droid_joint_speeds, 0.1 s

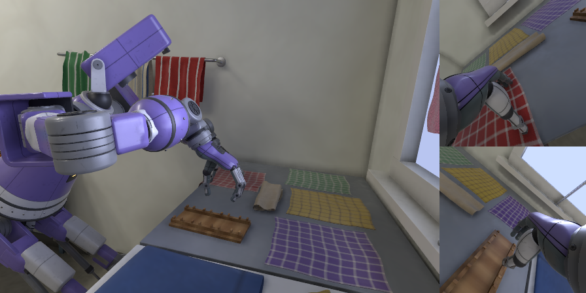R joints 133 47 -88 123 -119 87 -100, 529 -123 884, 0 0 -100, 100 -7 0, 55, tips 15 12 125, 21 82 125, 4 81 126, -12 82 121. L joints 78 63 -41 127 49 -77 44, 508 223 794, 1 0 -100, -99 16 -1, 96, tips 15 11 123, 21 -104 125, 4 -104 125, -12 -104 122. Torso joints 261. Base. Camera 593 -818 1157, -11 97 -21, 99 12 6

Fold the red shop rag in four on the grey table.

[0.00, 0.00, 0.00, 0.00, 0.00, 0.00, 0.00, 0.43, 0.000, 0.000, 0.000, 0.000, 0.000, 0.000, 0.000, 0.000, 0.000, 0.000, 0.000, 0.000, 0.09, -0.33, -0.12, 0.12, -0.22, -0.33, 0.21, 0.00, 0.000, 0.000, 0.000, 0.000, 0.000, 0.000, 0.000, 0.000, 0.000, 0.000, 0.000, 0.000, 0.000, 0.000, 0.000, 0.00]
